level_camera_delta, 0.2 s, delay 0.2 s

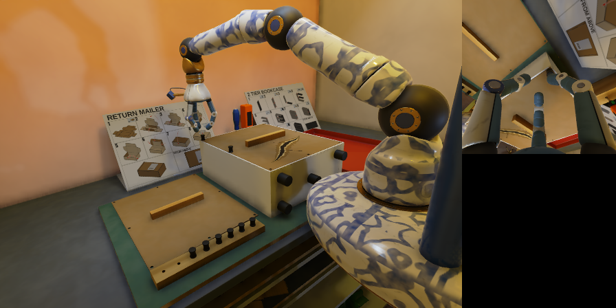R -123 222 880, 1 100 0, 54 0 84, 32, tips 0 -24 147, 21 12 146, -21 12 146. Base. Camera 434, -3 35 93, 100 7 0

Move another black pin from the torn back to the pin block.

R498519524501525501500t500500500i500500500m501500500 B500500500
